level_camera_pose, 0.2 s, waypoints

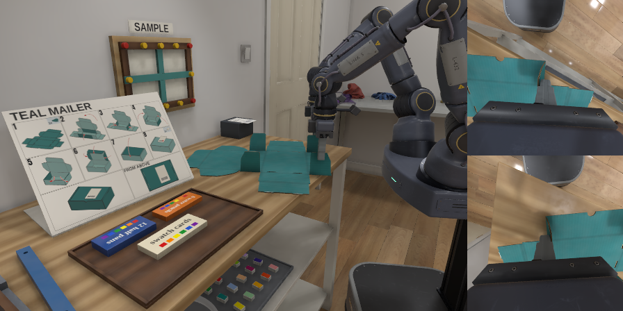R 309 312 1143, 0 100 -2, -18 -2 -98, 0. L 267 312 907, 0 100 2, -19 2 -98, 0. Base. Camera 380, -1 32 95, 100 2 0
R577578536500600498482498402000 L567578477500600502481502402000 B500500500

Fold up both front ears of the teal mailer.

R576582529496597477482477404000 L568582483504597523482523404000
